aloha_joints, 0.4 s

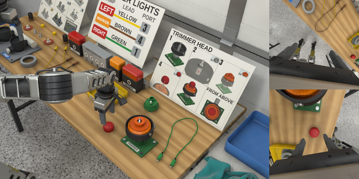R joints 28 113 -59 105 -75 58 -86, 255 -547 77, 0 0 -100, -99 17 0, 62. L joints 111 1 -84 78 109 -100 79, 398 -66 296, 0 0 -100, 0 -100 0, 110. Torso joints 425. Camera -535 -872 981, 72 19 -67, 26 -97 0
[1.938, 0.018, -1.469, 1.353, 1.911, -1.748, 1.385, 1.00, 0.488, 1.975, -1.028, 1.830, -1.304, 1.021, -1.508, 0.56, 0.425]

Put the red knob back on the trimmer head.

[1.938, 0.018, -1.469, 1.353, 1.911, -1.748, 1.385, 1.00, 0.465, 1.933, -1.062, 1.814, -1.339, 0.963, -1.494, 0.56, 0.425]
